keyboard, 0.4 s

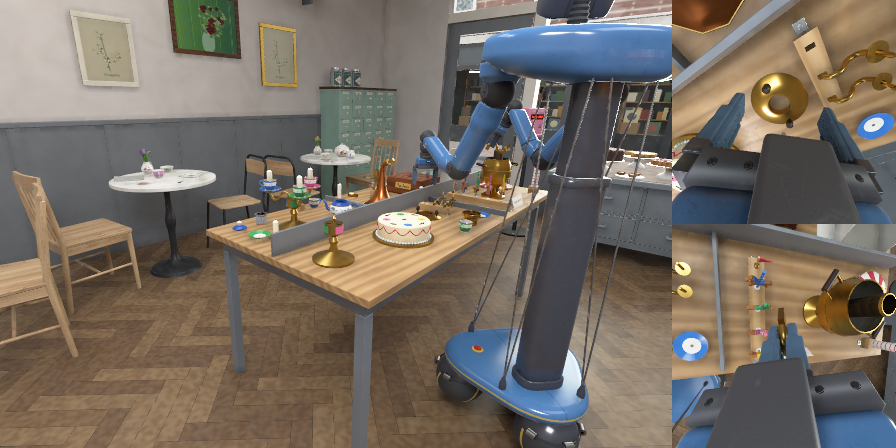R 828 213 2027, -15 85 51, 49 -38 78, 11. L 454 394 1899, 0 100 0, 99 0 12, 94. Base. Camera 555, 0 31 95, 100 -1 0

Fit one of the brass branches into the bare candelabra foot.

R> x11 L> d25 f7 w35 k1 e14 x40
